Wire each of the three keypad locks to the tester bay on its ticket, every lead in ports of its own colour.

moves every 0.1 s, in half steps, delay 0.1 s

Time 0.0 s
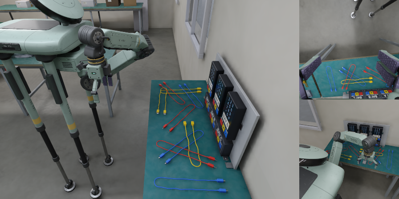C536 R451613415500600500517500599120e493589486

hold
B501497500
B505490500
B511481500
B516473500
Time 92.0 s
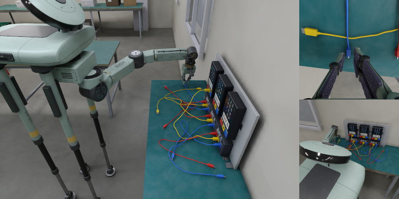C536 R567681550497598521401500486022e479626529

R502534499e498510501
R500532500
R500526500
R500518500500502500478
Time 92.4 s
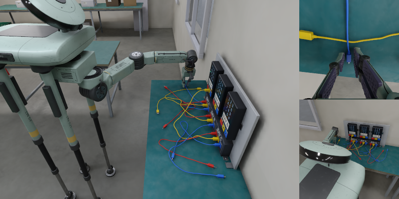C536 R567688550496598521401499486022e480628529

hold
hold
hold
hold
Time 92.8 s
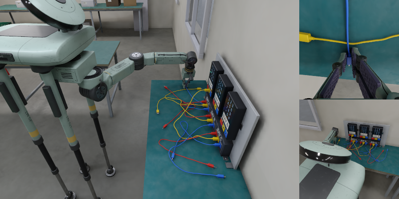C536 R567689550497598521401499487012e479629530

hold
hold
hold
R500498500
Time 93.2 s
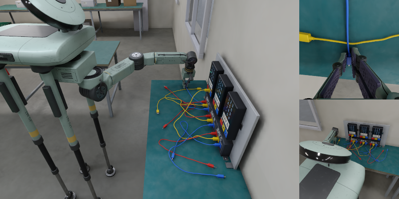C536 R567689550497598521401499487011e479629530

R499484496500502500500
R498466487500508500500
R495442464500524500500
R493426438500540500500e476456511
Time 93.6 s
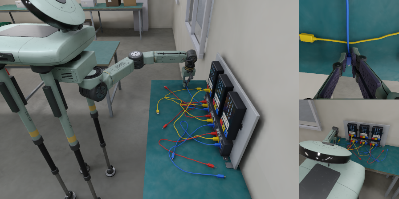C536 R567682547498598521400500494011e478626530

R490418410500552500500e473450510
R489424396498556501500e481456504
R491432384498560501500e486464501
R493440378498560501500e496470495
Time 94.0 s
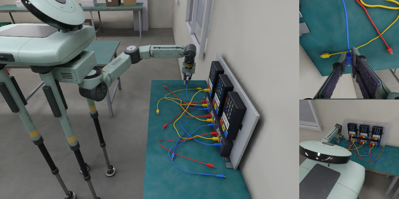C536 R565667527507598520405500532011e473617532

R494446375498558501500e503474490
R495454374498556501500e514480485
R499460368498558501500e520482480
R501464367500558500500e531486474
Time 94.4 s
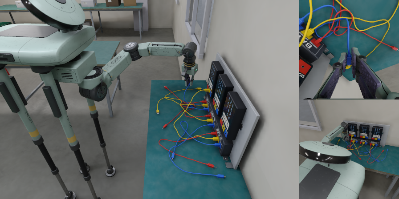C536 R564657500514598516426500568011e475612529

R503472370500556500500e536490471
R505476369500556500500e541492464
R509482366498558501500e546494458
R512488366498558501500e551504454
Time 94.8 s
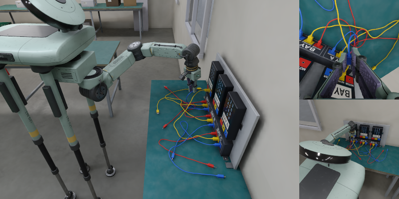C536 R565651473519598509459499591011e483610522

R516496368497556500500e554508449
R521504372499554498500e555510444
R528514384499544498500e555512439
R533520403500532500500e549516441
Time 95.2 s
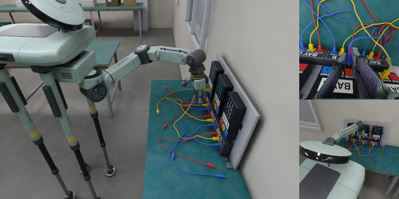C536 R569652447521598501496499600011e495611510

R532522436500518500500e535514454
R528516467499508498500e521510472
R516508491
hold
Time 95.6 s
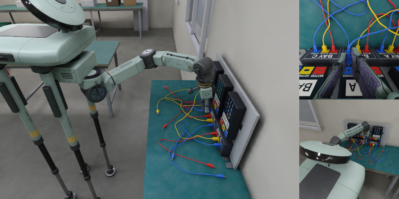C536 R575655438521598499505500600011e501613503

R501500502
hold
R503500500
R510500500500496503500
R519500498
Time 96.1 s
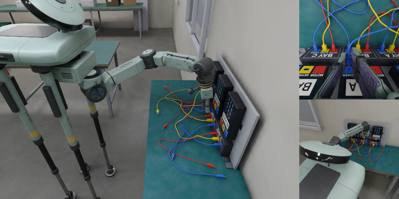C536 R575655438521598499504500600011e501614502

R519500498500496503500
R516500498
R517500500
R520500500
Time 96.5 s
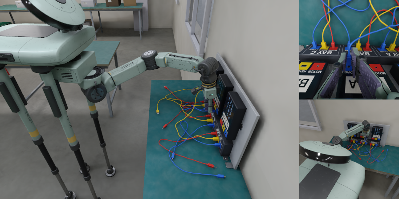C536 R579655438520598499502500600011e503614499

R524500499500500497500
R526502501500500493500
R523502500
R516502501
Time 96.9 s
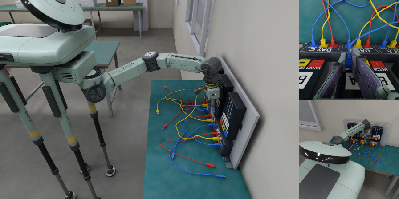C536 R581655438520598500502500600011e504614497

R510500500
R504500502500500497500
R501500502
R498500501500500500500
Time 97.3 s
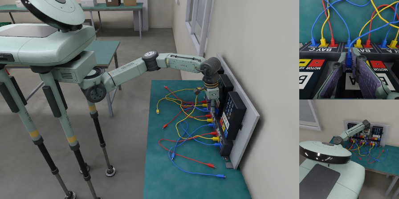C536 R581655438520598500502500600011e504614497

Re497494502
hold
hold
R498500501500498500510
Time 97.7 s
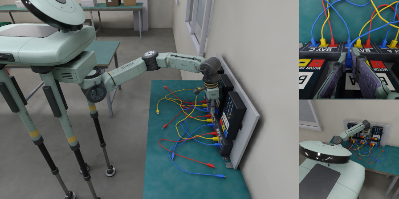C536 R581655438520598499502500600011e503614498

hold
hold
hold
hold
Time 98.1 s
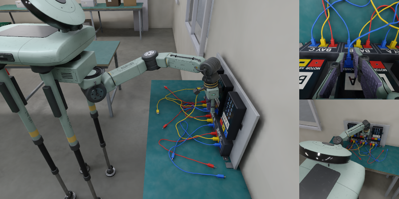C536 R581655438520598500502500600021e503614498

hold
R500496500500502500500
R493486500500508500500
R480474503500520500500
R458468507500550500500
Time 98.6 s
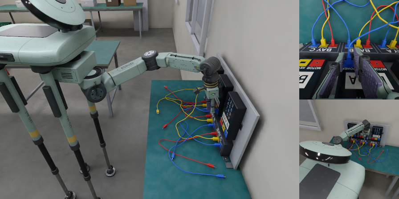C536 R580654438520598499506500600021e502613499

R438474511500580500500e469504553
R419496515500598500500e461522569
R406520518500604500500e458542574
R399542518498604501500e457560572
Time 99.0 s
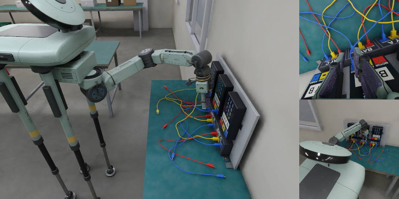C536 R566650440517598488558499581021e495617512

R399556518500600503500e460562560
R396566518500598503500e457570557
R396570518500598503500e462570546
R403572517500596503500e466568535
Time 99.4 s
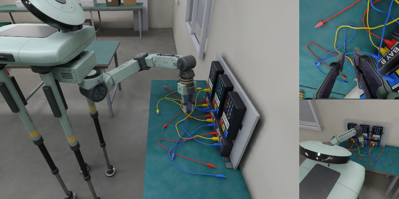C536 R545662444506598480597499524021e486631524

R409574515500598503500e469566526
R424568512500594503500e479552516
R440554507500586500500e482512513
R459542506501566502500e490496507
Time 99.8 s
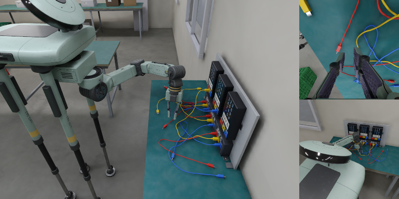C536 R528676447491598481591500458021e481640529

R480524503501542502500e498494501
R493514500500520503500
hold
R500500500500500500500
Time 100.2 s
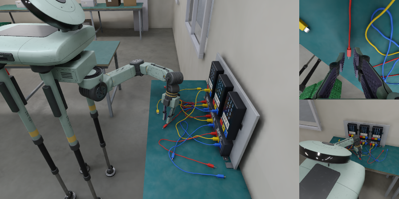C536 R524681448486598484576501435021e481640529

hold
R500502500
R500512500
R500524500
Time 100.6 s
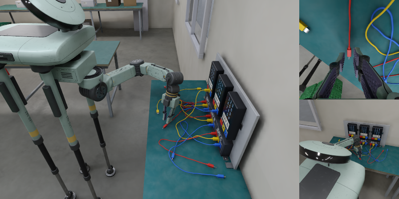C536 R524681448486598484577500436021e480640529

R502532499
R500534497
R499526498
R498516501500500500479
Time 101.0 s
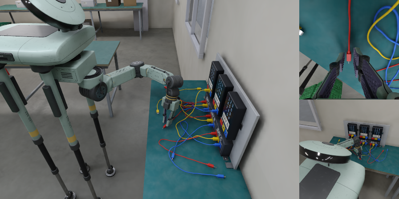C536 R524687447486598484577501436021e480643529

hold
R500502500
hold
hold
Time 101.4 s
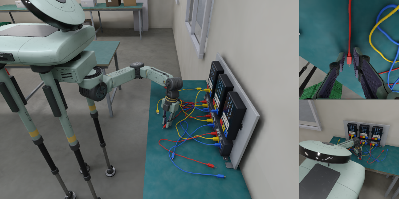C536 R524689447486598484577501436021e480645529

hold
hold
hold
hold
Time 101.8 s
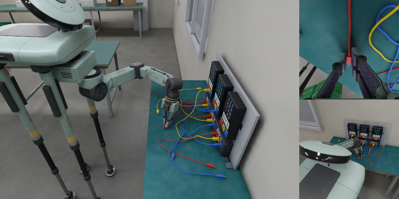C536 R524689447486598484577501436011e480645529

hold
R500498500
R499486498500492500500
R499468496500478500500e500476503
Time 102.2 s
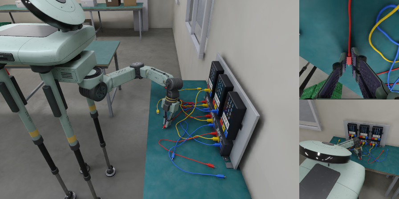C536 R524688447486598484577501436011e480644529

R506446485500448500500e500462503
R518430474500420500500e506450498
R534424459500400500500e519438486
R550428453500394500500e531434474
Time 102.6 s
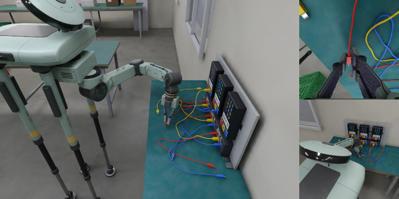C536 R526677444494598480596501473011e481634528

R565436447500396500500e542432459
R578442444500398500500e548430447
R587448443500398500500e553432433
R594454445502400499500e553434423
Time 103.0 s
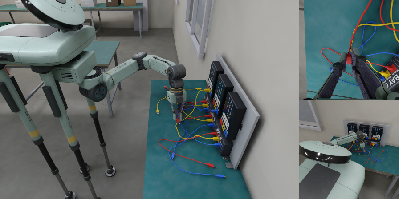C536 R540664433508598482590501545011e491620518

R604460445500400497500e553438413
R606468448500402497500e553448403
R602478456500408497500e545462404
R592486463499416498500e541476407
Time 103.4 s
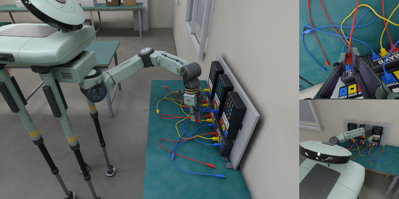C536 R558657423517598491547500588011e499611503

R570496477500442497500e529490431
R546502491502468499500e516496458
R523506498
R507504500500496500500
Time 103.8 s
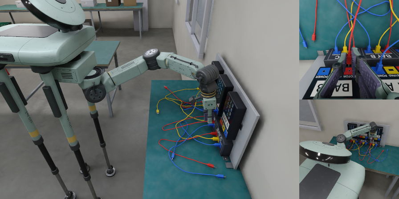C536 R574655417519598499505500600011e506608487

hold
hold
R510498500500498500500
R522498499500496500500
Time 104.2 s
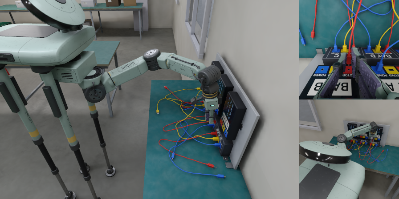C536 R574655417520598499504500600011e506608487

R529500498
R532500499
R532500499501500494500
R530502500500500490500
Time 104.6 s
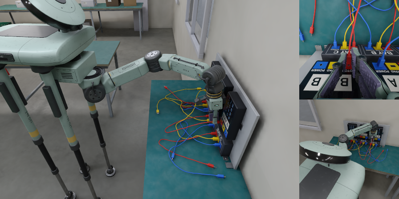C536 R579655417519598500503500600011e508609483

R523502500
R518502501
R511500502499500496500
R503500500499500498500
